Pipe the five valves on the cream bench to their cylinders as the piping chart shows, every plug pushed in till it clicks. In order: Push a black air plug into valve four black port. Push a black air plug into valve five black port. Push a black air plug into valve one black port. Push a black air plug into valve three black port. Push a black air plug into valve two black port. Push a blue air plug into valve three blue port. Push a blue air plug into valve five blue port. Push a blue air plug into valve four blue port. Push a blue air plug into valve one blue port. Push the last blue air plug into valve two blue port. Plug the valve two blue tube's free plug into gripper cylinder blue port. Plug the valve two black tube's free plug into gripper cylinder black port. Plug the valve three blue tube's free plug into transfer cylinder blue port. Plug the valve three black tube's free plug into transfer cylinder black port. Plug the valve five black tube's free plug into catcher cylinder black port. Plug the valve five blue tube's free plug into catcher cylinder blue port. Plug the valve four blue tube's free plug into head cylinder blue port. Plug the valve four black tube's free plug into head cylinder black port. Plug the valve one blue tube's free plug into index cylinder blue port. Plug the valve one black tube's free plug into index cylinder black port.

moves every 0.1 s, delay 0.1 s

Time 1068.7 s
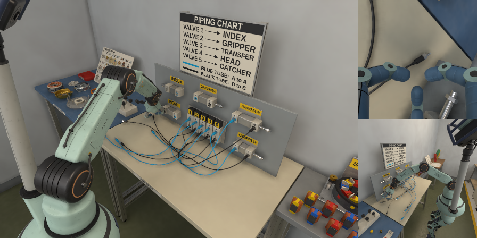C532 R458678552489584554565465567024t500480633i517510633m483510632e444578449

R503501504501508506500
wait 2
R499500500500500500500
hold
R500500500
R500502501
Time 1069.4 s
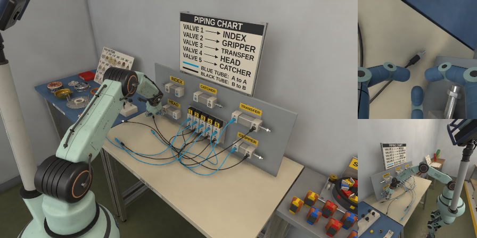C532 R459679554489582556577471558024t500480633i517510633m483510632e444579449

R498510506501501500500
R495519512
R495521515
R496519515
R498516512
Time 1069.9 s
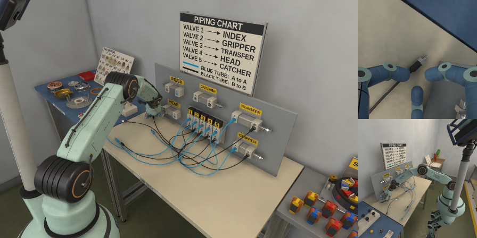C532 R458685558489582557577471557024t500480633i517510633m483510632e444586453

R499513508
R499510504
R500509502t500506500i496497500m504498500
R500506501
R501506500500500500500i495497499m504498500
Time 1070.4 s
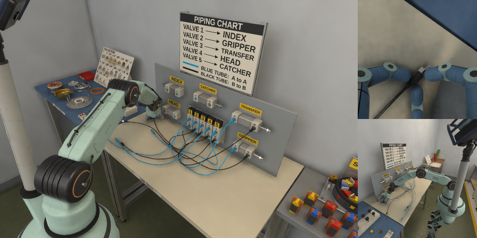C532 R457691562489582557577471557022t500481632i517510633m483509632e444594456

R501506501t500504501i495497500m504497500
Rt500503501i495498500m504497500
Rt500498500i496498500m499500500
Rt500501499i498499499m501498499
Rt500503498i496498497m504497497
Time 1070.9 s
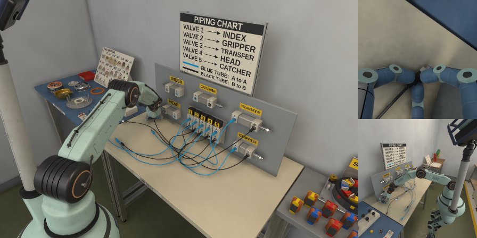C532 R457692562489582557577471557012t500486632i511506633m488508633e444594456

hold
Ri495498497
Rt500504498i496498498m505495496
R500503500i497498499
R499494498
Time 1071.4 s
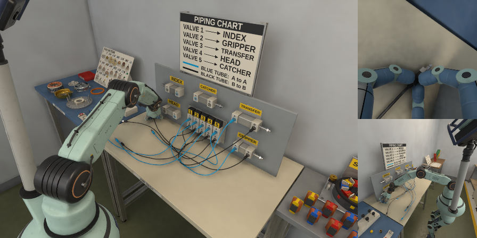C532 R457692562489582557577471557009t500487632i509505630m488508633e444594456

R499483494i499499500
R501472488502502500500i501500501
R502468480502503500500t500503498i502501502m503495497
R505468469502505500500
R508469461501506500500t500503497
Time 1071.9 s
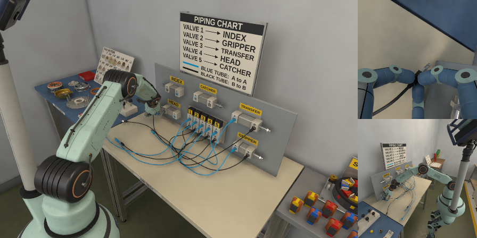C532 R457680556491580559579470553009t500487633i509505631m488508632e443582451

R510472455500507500500i500499500
R510475452499508499500t500504497i499499499m504495496
R511478451499509498500
R511478451499509497500m504494496
R511479451498509496500
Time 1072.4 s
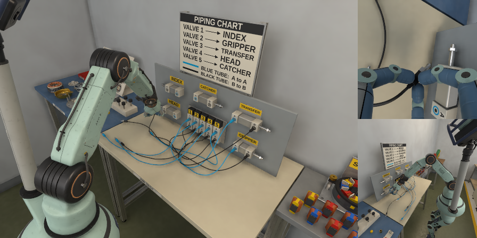C532 R463666531502580560585467541009t500487632i509505631m488508632e442558434

R512480451498509496500i499500500
R515479453499509495500
R517480456499510495500
R514486468500508496500
R511493481500505497500
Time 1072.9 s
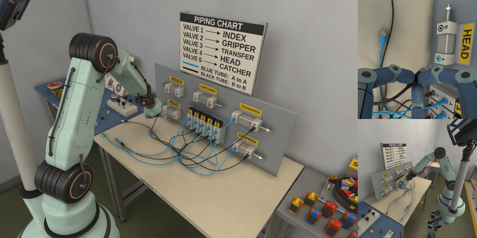C532 R472653507519579558588460526009t500487632i509505631m488508632e438542415

R509496488500503497500i501500501
R508495489499504498500t500503497m503495497
R508495488499504498500
R509494488499504498500
R511491487499505498500t500504498
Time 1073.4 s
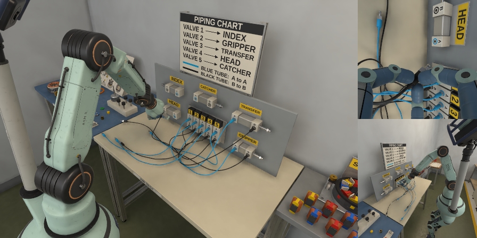C532 R477650500526578557588456520010t500486632i509505632m487507632e437538409

R521485481499508496500
R532479475500511494500
R539476474500513493500
R540476476500514493500t500504497m504496496
R541476477500515493500t500505497m505495496
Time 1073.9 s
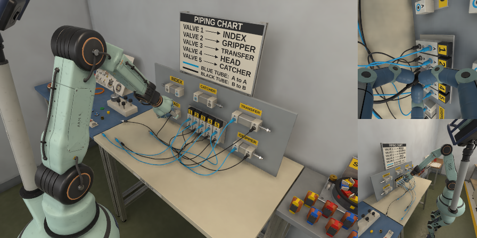C532 R492639489543575551585448504010t500486633i509505632m487507632e435534401

R542476478499515494500i500499500
R544477482499514495500
R545481488499514495500
R543489499499512496500
R539497509498509498500
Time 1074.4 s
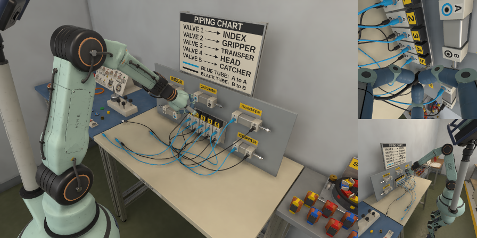C532 R516628479561570536578440483010t500487633i510505632m488507632e436533397

R530503515498506499500
R520505516499503499500
R509503509
R503501503t500503497i500501500m504496497
hold
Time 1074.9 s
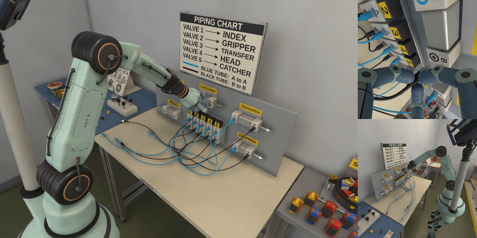C532 R528630485565570530576439479010t500487633i510505632m488507632e444539406

hold
Rt500504497
hold
hold
hold
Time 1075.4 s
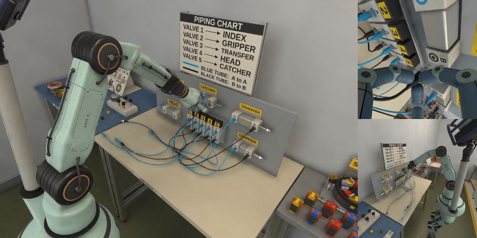C532 R528629485565570530576439479010t500486632i510505632m487507632e444539407

R501501504500499500500i500499500
R503502507t500505497m505495496
R504501507500499500500
R504500505
R504500504
R506500505
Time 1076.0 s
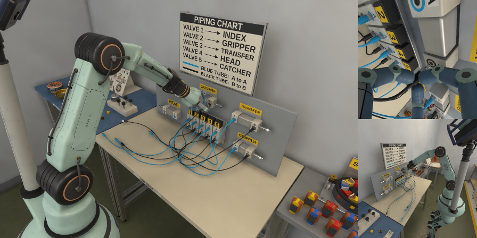C532 R530630488564570531576439480010t500487632i510505632m488508632e445540408

R507499506503499497500
R507499507505497496500
R504500505i499499500m506495496
R502500503501499499500t500506497i496499497
Ri496498496m507495495
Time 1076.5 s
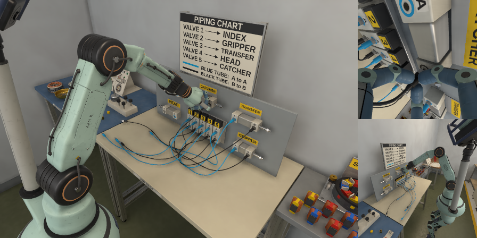C532 R532630490566566536575437479010t500487632i509505632m487507632e446541409

Ri496498497
Ri498499499
Rt500506496i500499500
hold
Rt500504498i500500501m505497497
R501501501t500501499i500500501m501499499
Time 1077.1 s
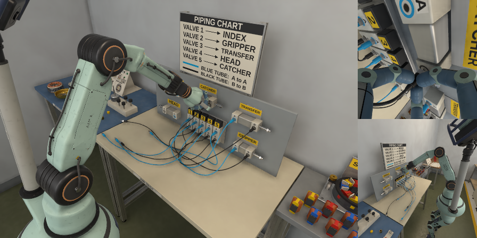C532 R532630491566566536575437479008t500487632i507503629m487506632e446541409

R501501500501500499500t500498500i501501500m499501500
R501501499504499497500t500496500i503502500m497502500
R500501497506498494500t500496500i504502500m496502500
R498501496508497493500m497501500
R497501495509497493500m499500500
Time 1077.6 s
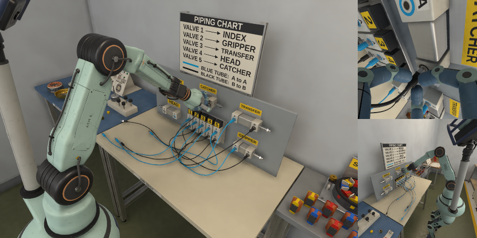C532 R532630490569559541571434476015t500483632i510505629m484508632e446541408

R497502495510496492500
R497502496512495490500i503502501m501500500
R496503496513495489500i504503502
R495503496514494489500i504503502
R495502497512495491500t500505501i498499503m504499501
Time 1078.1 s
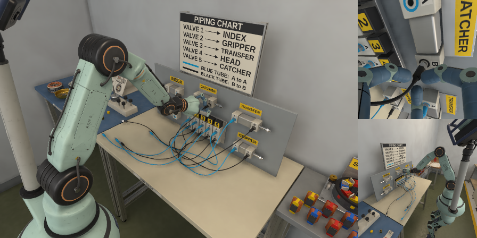C532 R530630487573537557562428467018t500482632i513507631m484508632e447541408

R498501499507497495500i497499502
Rt500505500i497498500m504498500
R501500501t500505500i495497500m505497500
R501500501t500505500
R502500502t500504500i496498500m504497500
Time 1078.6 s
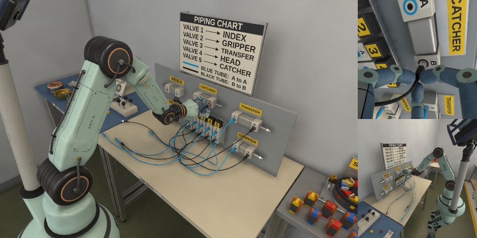C532 R530631487573527563558428463007t500489633i510506633m489506633e450543409

R504500503t500500499i496497500m505497500
R506500506t500502499i498498499m503498498
R509501508t500509494i490494492m512494491
R510501510t500511493i489494491m513494489
R511501511t500508496i493496496m510496494
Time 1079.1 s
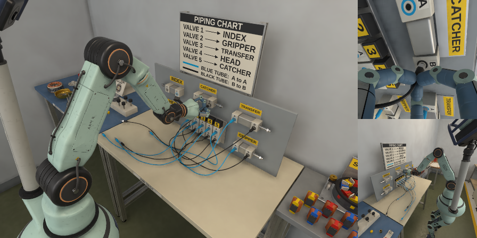C532 R530630488573527563559428463004t500490632i507504631m490505632e450543410

R511502511t500505498i496498498m506497497
R508502507i495497498
R504502503t500505498m507496496
R502502501t500506498i494496497m508496496
R502502501t500506497i493495496m509495495
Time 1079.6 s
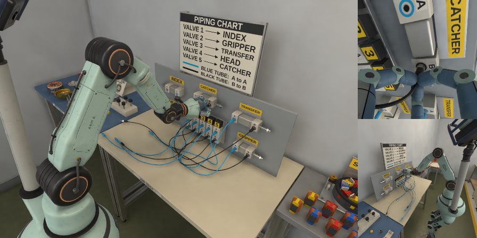C532 R531630489573527563558428463003t500491631i507505631m491505632e451544410

Rt500507496i492495495m509495494
Rm510494493
Ri491494494
R502501501
R499501499t500501498i498498497m504497496
R498500498t500493500i506503500m496502499
R497500497t500489500i510505501m492505500
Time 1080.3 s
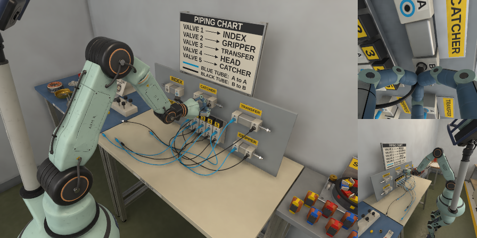C532 R531630489573527563558428463003t500491632i507505631m491505632e450543410

R495496496t500489501i511506502m491505501
R493488495499498501500t500494501i506504502
R487485495497495502500m498501501
R473491496494491503500
R460502500492487505500t500501500
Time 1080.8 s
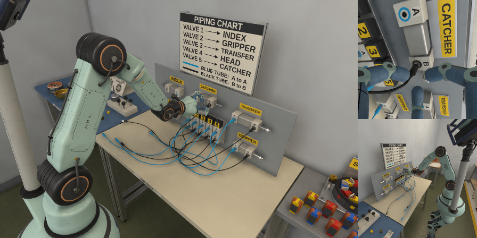C532 R525626486569531565562428468025t500479633i517510633m483510633e447540405

R456514507491485506500
R457523512491484506500
R457527514490484506500
R458528514490484507500
R458527516491483507500
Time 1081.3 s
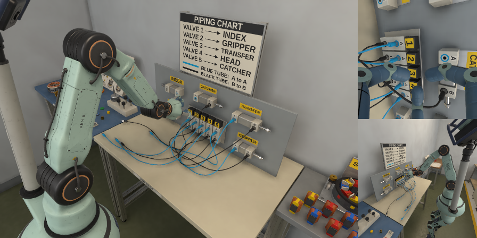C532 R501636491546548575573432499024t500480633i517510633m483510633e441536401

R458528517491483506500
R458528519490483506500
R458527520490483507500
R459526521490484507500
R460525521491484506500
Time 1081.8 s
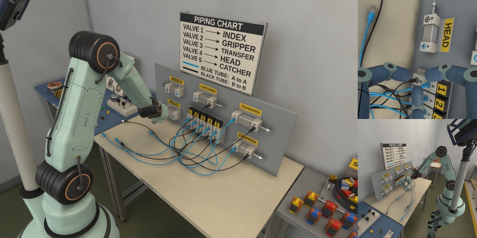C532 R478651500517565574575443533024t500480633i517510633m483510633e442539408

R463524521491485506500
R465522521492486506500
R467521520492486505500
R467523519492486505500
R468526520492486506500
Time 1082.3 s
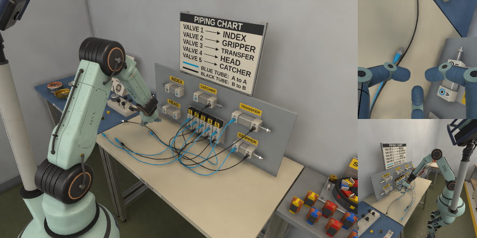C532 R458663511492577564568458560024t500480633i517510633m483510633e442546420

R470529521492486506500
R476533519493487505500
R485529514495491503500
R493516507
R498504502499499501500
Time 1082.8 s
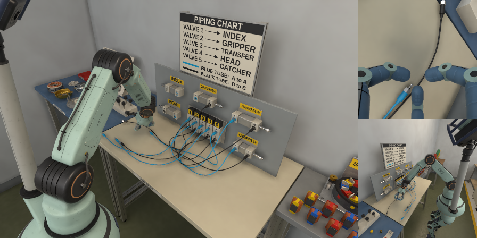C532 R445679520473582550556471578024t500480633i517510633m483510633e444559435

hold
hold
hold
hold
R495509507499500503500
R489518514497500506500
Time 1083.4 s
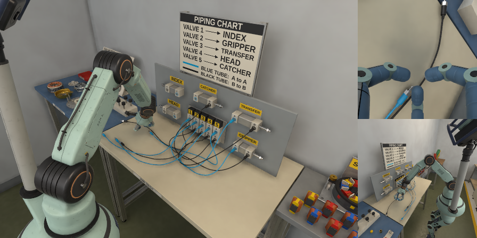C532 R445679520472582549556472578024t500480633i517510633m483510633e444560436

R488522516
R492520514
R494517510
R497514506
R500509504
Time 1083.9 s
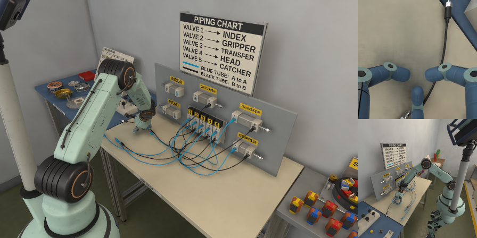C532 R440689527468582547557477579024t500480633i517510633m483510633e444570444

R503504504
R508502506
R512502508m497501501
R514502510
R514501510m496501502
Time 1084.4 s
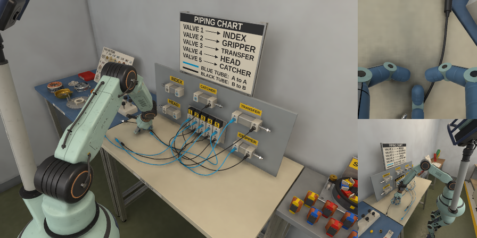C532 R443691530469582547557477579022t500480633i517510633m486509632e445574446

R512501509m495501502
R510500507
R505494504m495501502
R502485500m495501502
R503478493502500498500m499501501
